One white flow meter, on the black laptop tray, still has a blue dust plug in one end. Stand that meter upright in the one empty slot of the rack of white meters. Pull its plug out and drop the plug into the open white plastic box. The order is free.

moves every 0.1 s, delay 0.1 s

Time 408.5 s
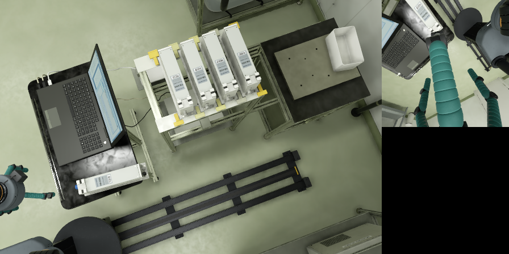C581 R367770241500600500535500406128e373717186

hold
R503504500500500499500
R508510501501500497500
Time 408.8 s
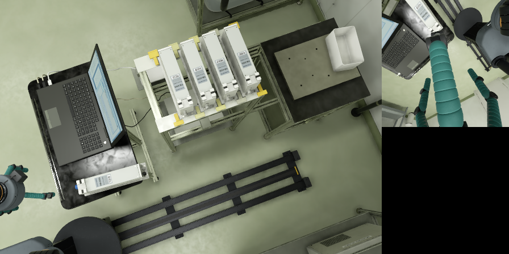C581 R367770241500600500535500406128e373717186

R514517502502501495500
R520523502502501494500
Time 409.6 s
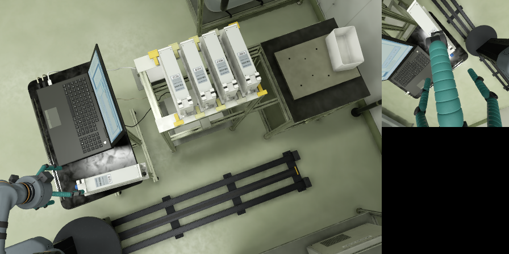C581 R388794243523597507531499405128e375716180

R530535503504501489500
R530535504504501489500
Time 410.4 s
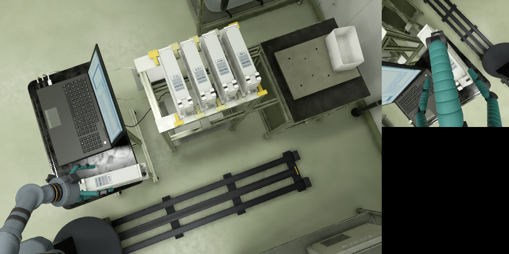C581 R409820246547587514528500404128e376718191

hold
hold
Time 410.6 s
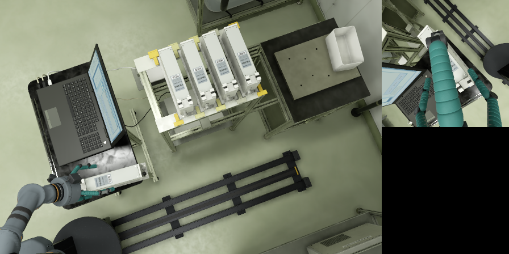C581 R409820246547587514528500404128e376718191

R501502500
R504513501
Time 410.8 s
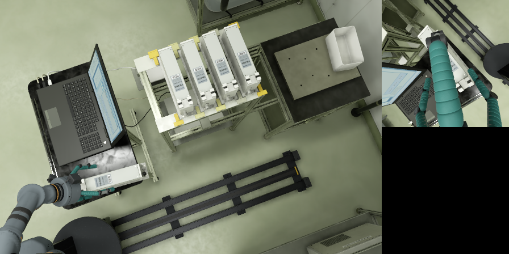C581 R409821246547587514528500404128e376718191

R508526503500500499500
R511538504
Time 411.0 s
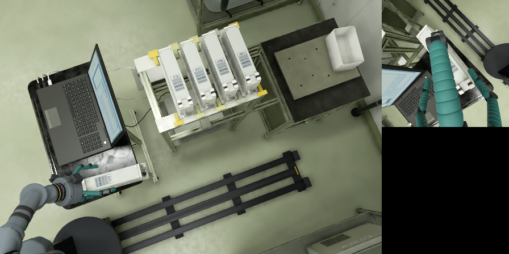C581 R410824246548587514528500404128e377719193

R512545504
R510542503
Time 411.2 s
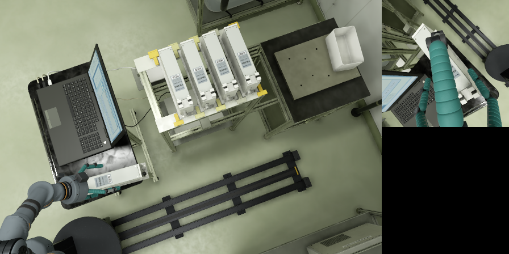C581 R414836248549586513527499404128e379724204

R508533502
R505522502
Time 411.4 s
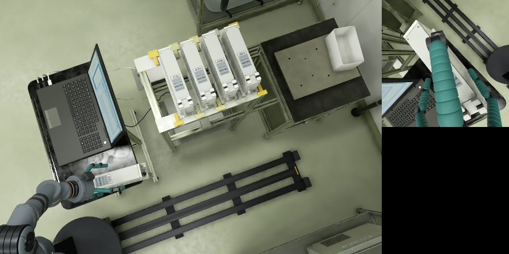C581 R415842248549586513527499404128e380726208

R503514502
R501507501
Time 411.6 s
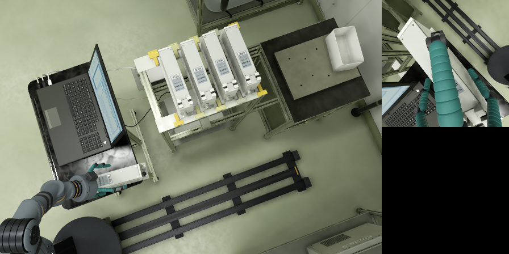C581 R417847248548586514527500404128e381730213

R501502500500500500500
R500500500
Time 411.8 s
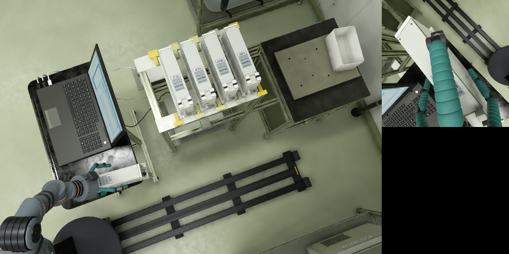C581 R417848248549586513527500404128e381731213

hold
R500500500500500500460
R500500500500500500460
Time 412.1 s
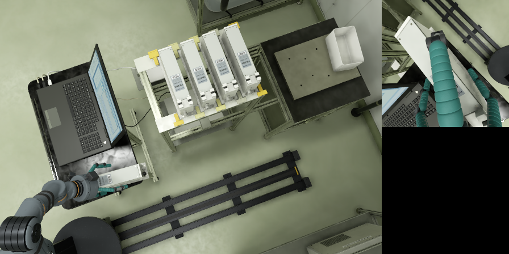C581 R417848248549586513527500404128e381731213

R500500500500500500460
R500500500500500500460
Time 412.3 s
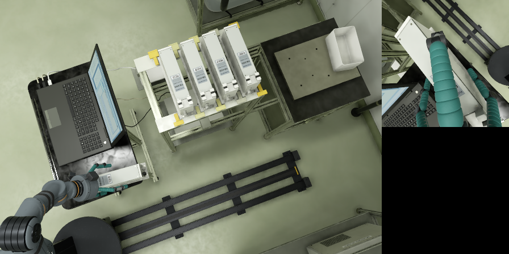C581 R417848248549586513527500404120e381731213

R500500500500500500460
R500500500500500500460
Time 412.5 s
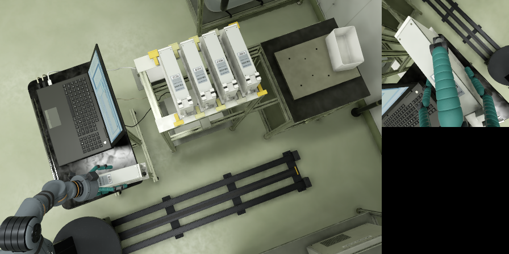C581 R417848248549586513527500404103e381731213

hold
hold
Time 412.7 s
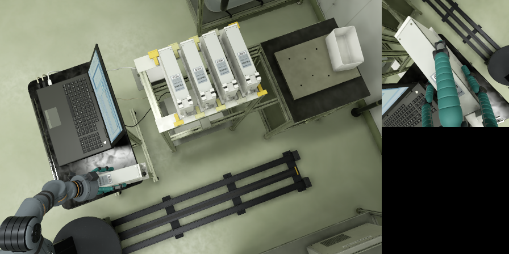C581 R417848248549586513527500404090e381731213

R500500500
hold
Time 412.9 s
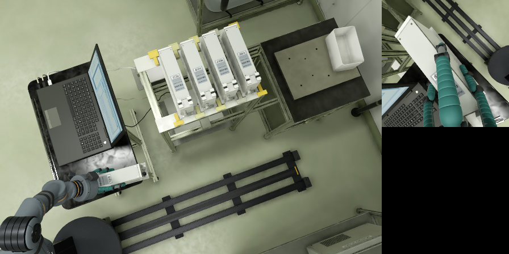C581 R417848249548586514527500404082e381731213

R500499500
R500493500
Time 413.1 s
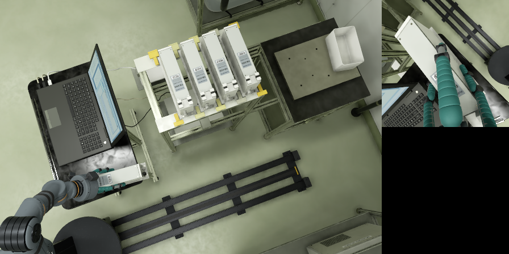C581 R417848249548586514527500404082e381731213

R500484500
R500472500
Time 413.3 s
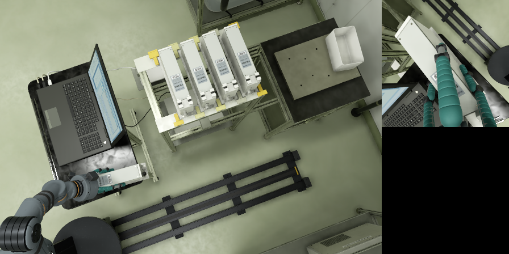C581 R417847249549586513528499404082e381729211

R499460499
R499452499
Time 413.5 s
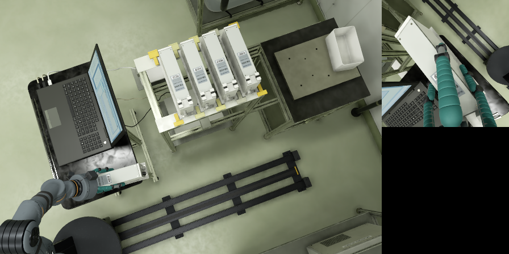C581 R417840248548587513528499404082e381725206

R500449500
R506449500501498499500
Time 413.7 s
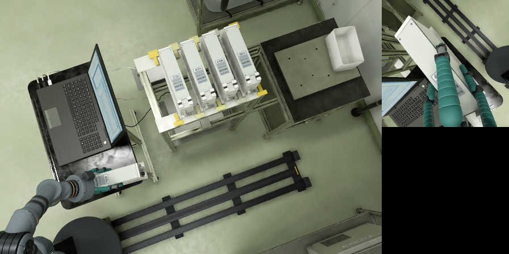C581 R417830248548587513528499404082e380720198

R513451499501495499500
R524456497502492499500
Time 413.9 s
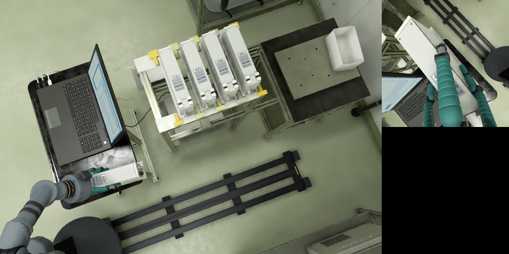C581 R417822248547587513530498404082e380719194

R533461495502488499500
R539466494501486499500
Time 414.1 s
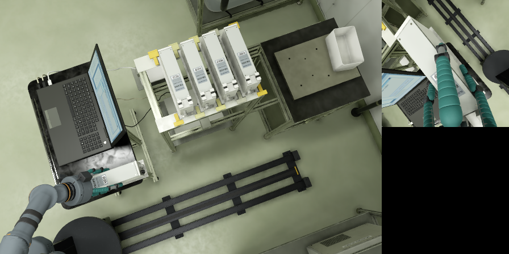C581 R422813248546587517536499407082e381717185

R542470494501485499500
R543472494501485499500
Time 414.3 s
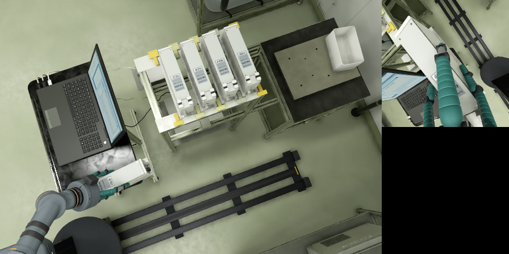C581 R433805246543587523549499413082e387717175

R542472493501485499500
R541472493501484498500
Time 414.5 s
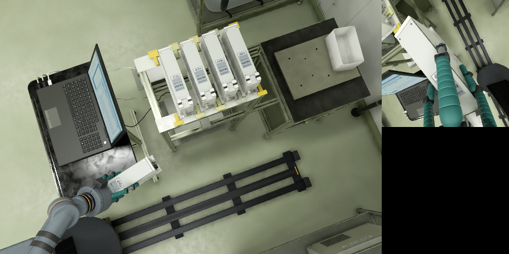C581 R442800245539588528560499420082e392717171

R541472492502484498500
R541472492501485499500
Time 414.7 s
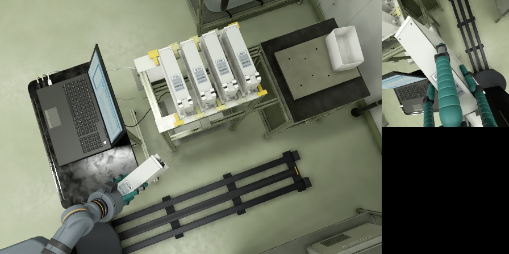C581 R449796244536587533567500426082e395717169

R542472492501485499500
R543472493501484498500
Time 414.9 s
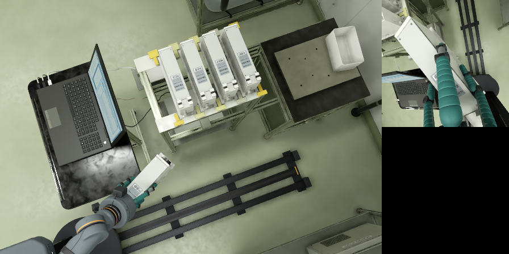C581 R458791242531588537576500435082e401718167

R542472493502485498500
R537474494502487498500
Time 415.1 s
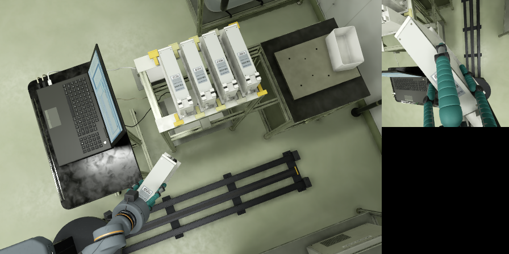C581 R468786240526588541584500446082e408720167

R532477495501489497500
R524481497501491498500
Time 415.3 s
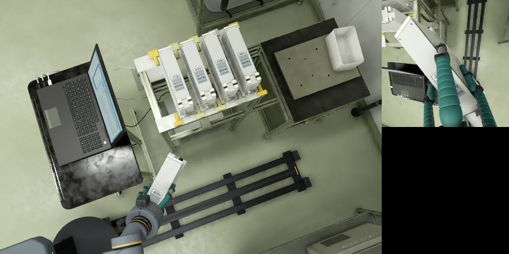C581 R476781239521587544590501456082e416723168

R517485497501494499500
R509490498501498499500
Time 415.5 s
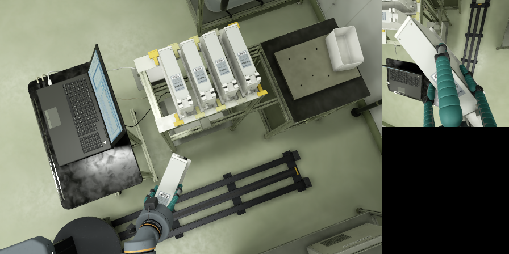C581 R483778238517587546594500465082e424728171

R502493498501500499500
hold
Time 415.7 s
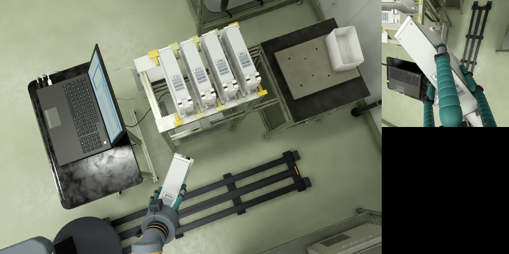C581 R485777238517587547594500466082e425728171

hold
hold
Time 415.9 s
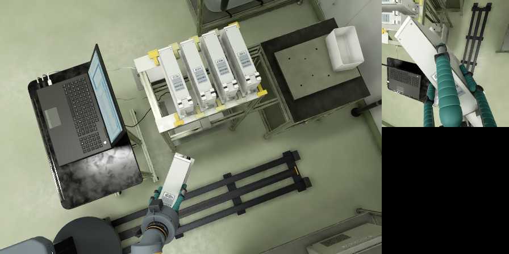C581 R484776238518586547594499466082e424728170

hold
hold
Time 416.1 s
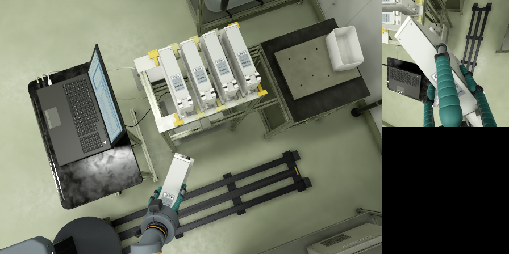C581 R485776238518586547594499466082e424728170

hold
hold
B502500503
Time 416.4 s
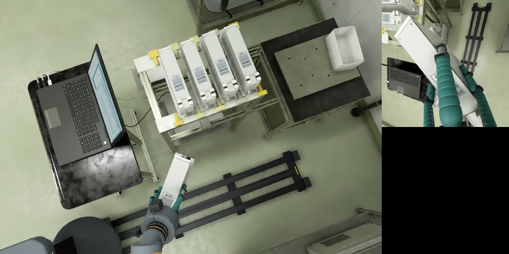C581 R485776238518586547594499466082e424728170

B509500511
B520500522
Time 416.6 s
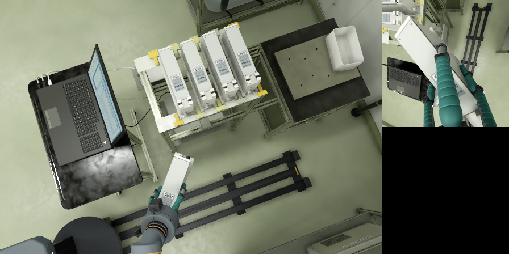C581 R484776240517586548594499467082e425728172

B530499534
B539498545
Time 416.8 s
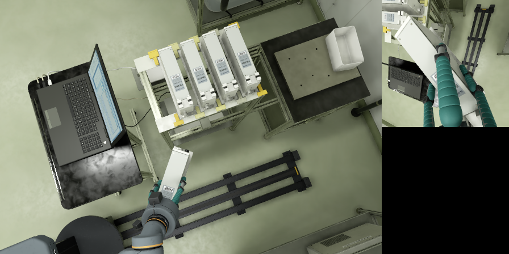C581 R485776249515586548596499472082e430728178

B548497555
B555495562
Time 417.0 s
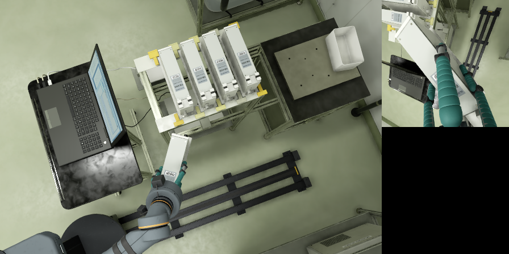C581 R485776264511586549598499480082e436728189

B560491568
B562487571
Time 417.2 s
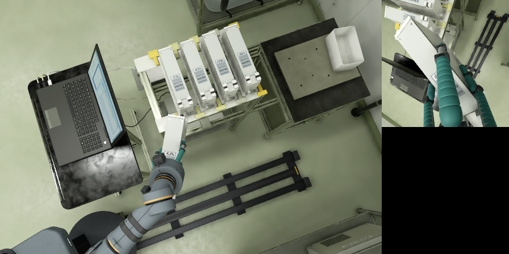C581 R485776282506587550599499490082e443728202

B564484573
B562481573
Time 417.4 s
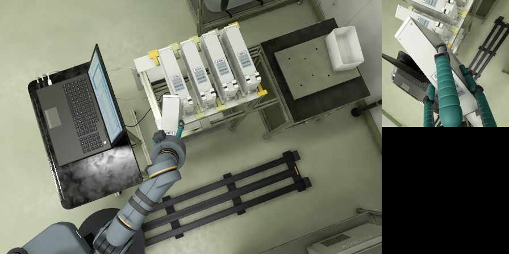C581 R483776299500586550600499501082e451728215

B559477572
B553476567
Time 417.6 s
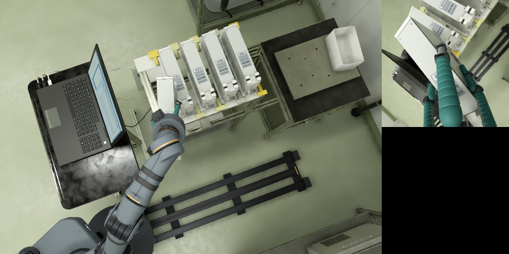C581 R479777315494587550599499512082e457728227

B547476560
B539477552
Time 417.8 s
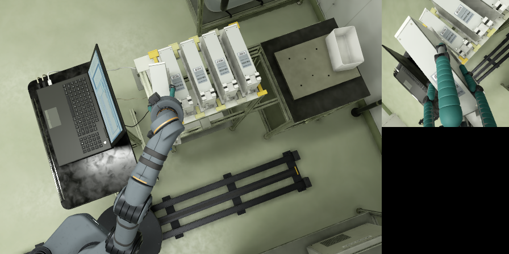C581 R476777324491587549598499520082e459728233

B532480544
B523484533
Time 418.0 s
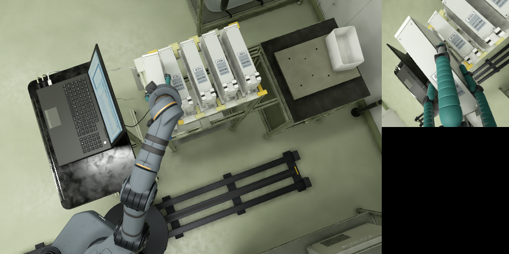C581 R472777334486587548596500529082e464728244

B514489522
B506495510
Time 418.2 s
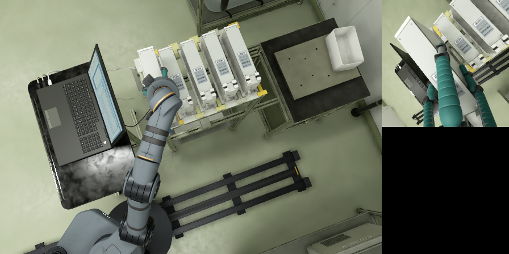C581 R470777337484587548595500532082e465728247

hold
hold
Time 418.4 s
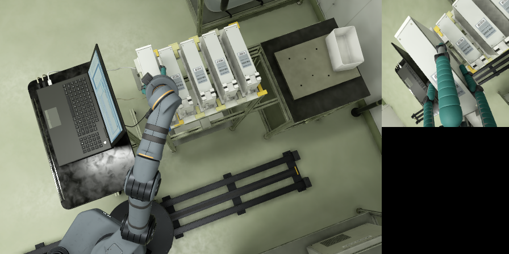C581 R469777338484586548595499533082e465728247

hold
hold
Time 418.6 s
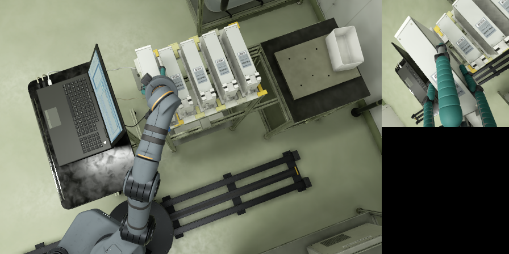C581 R469776337484586548595499532082e465728247

R496506500500499500500
R492517502500498500500
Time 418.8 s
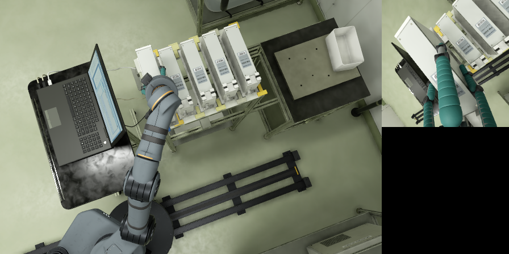C581 R469778338484586548594499533082e465728247

R490528505499498501500
R490534508
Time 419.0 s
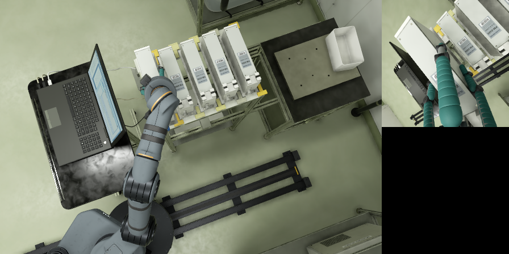C581 R467784339483586548594499534082e465728247

R492537510
R494537510499499500500
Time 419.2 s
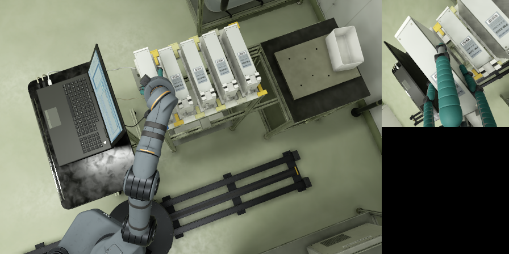C581 R465793342483586548594500534082e465730249

R495536510
R495535510
